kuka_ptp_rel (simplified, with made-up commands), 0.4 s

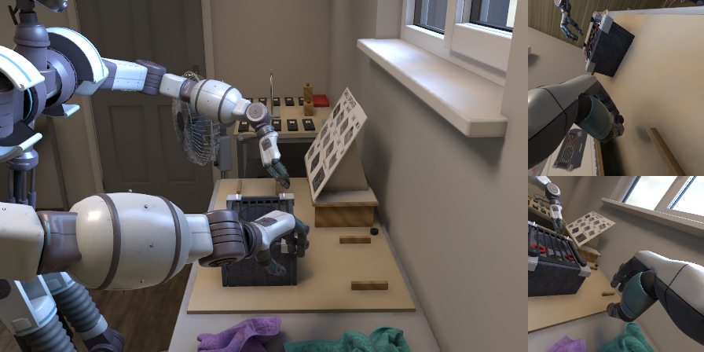R joints 88 76 -99 113 129 -11 -54, 631 -267 1036, 32 35 -88, 59 66 47, 36, tips 21 29 153, 34 86 155, 9 86 154. L joints 56 74 -62 97 114 -42 -101, 644 420 934, 51 1 -86, 2 100 2, 8, tips 22 -38 153, 24 -77 156, 9 -54 84. Torso joints 551. Base. Camera 607 -1193 1588, -2 93 -37, 100 1 -3

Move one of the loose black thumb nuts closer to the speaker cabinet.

R: PTP_REL {A1 0.11, A2 -0.01, A3 -0.02, A4 -0.02, A5 -0.02, A6 -0.02, A7 0.05}
L: PTP_REL {A1 -0.08, A2 -1.59, A3 -4.32, A4 4.19, A5 -6.45, A6 6.26, A7 6.32}
L: GRIP(0.0)
L: SET_thumb({thumb_x 1.1, thumb_y -0.2, thumb_z 0.2})
L: SET_middle({middle_x 0.0, middle_y 0.0, middle_z -1.2})
